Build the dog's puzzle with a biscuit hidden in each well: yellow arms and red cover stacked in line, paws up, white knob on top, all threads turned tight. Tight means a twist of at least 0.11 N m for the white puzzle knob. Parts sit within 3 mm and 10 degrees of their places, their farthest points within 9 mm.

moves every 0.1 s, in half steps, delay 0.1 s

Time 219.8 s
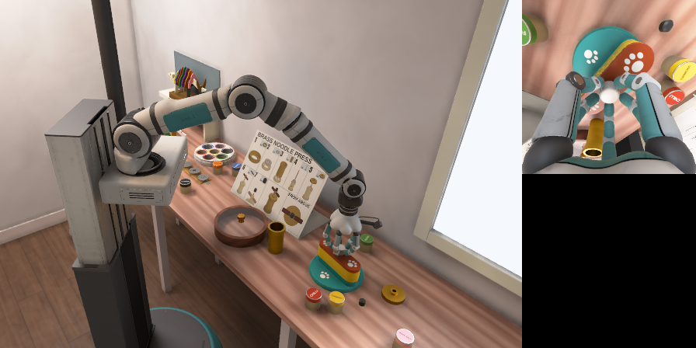C531 R571719501500600500415500447039t500473647i526492647m516522647r484522647l475492647e490594508

R499498499500392500500
R499498499500392500500
R499498499500394500500t500501500
R497498500500394500500
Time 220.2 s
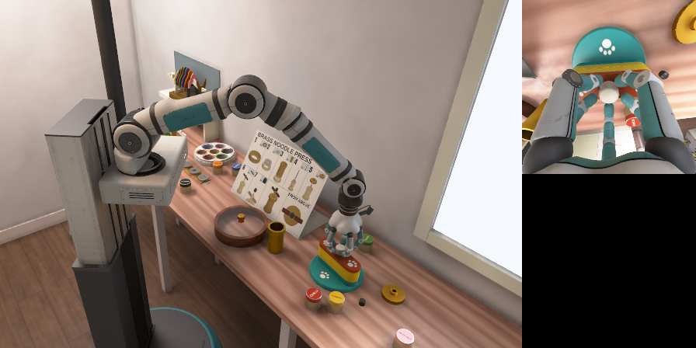C531 R571719501500600500477500403041t500471647i527491647m517523647r483523647l473491647e490594509

R497498500500392500500
R497498497501392501500
R497498497501392501500
R499498499500394500500
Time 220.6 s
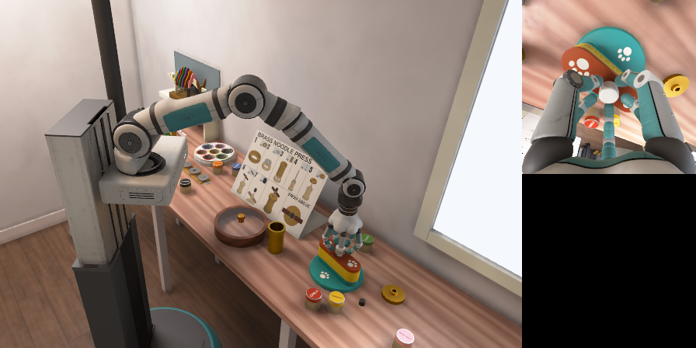C531 R570719501500600500544500410040t500472647i527491647m517523647r483523647l473491647e490594509

R497498500501394499500
R497498500500392500500
R499498499500392500500
R499498499500394500500
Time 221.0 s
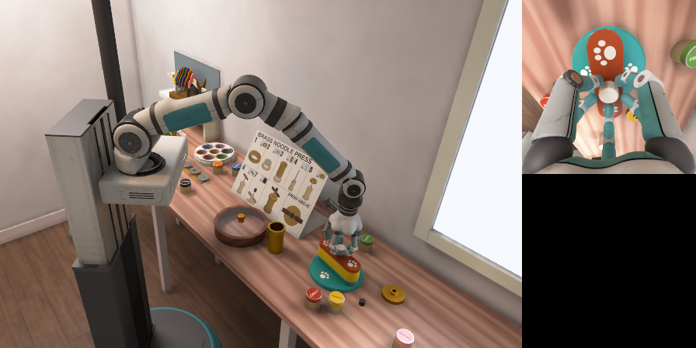C531 R570719501500600500595500468040t500472647i527491647m517523647r483523647l473491647e490594508

R497498497500394500500
R497498500500392500500
R497498500500392500500
R499498499500394500500
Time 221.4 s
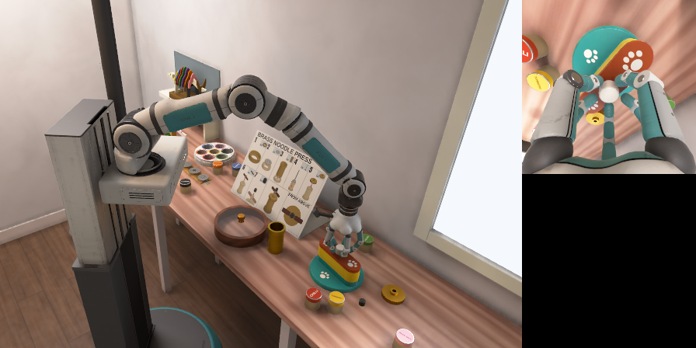C531 R570719501500600500585500553040t500472647i527491647m517523647r483523647l473491647e490594508

R499498499500394500500
R499498499500392500500
R497498500500392500500
R497498500500394500500
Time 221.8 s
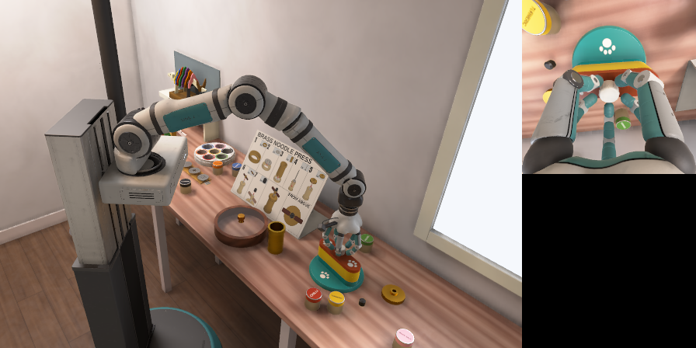C531 R571719501500600500522500598040t500472647i527491647m517523647r483523647l473491647e490594508

R497498500500394500500
R497498497501392499500
R497498497501392499500t500501500m499499500r501499500l501500500
R499498499500394500500t500505500i496501500m497496500r503496500l504501500
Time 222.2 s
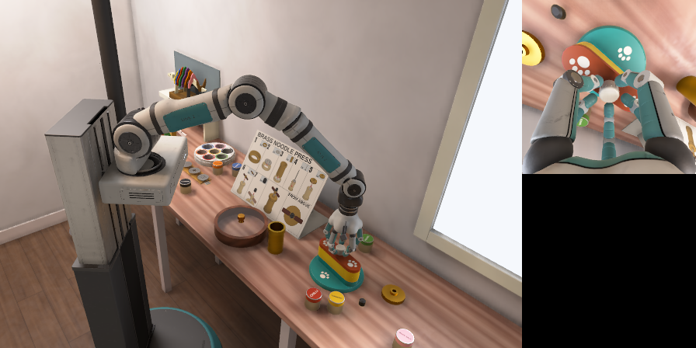C531 R570719501500600500447500585040t500472647i527491647m517523647r483523647l473491647e490594508

R497498500500394500500t500508500i493503500m495494500r505494500l508502500
R497498500500420500500t500508500i490503500m494492500r506492500l510503500
R499498499500462500500t500506500i495502500m496495500r503495500l505502500
Rt500502499i499500499m499498499r501498499l502501499
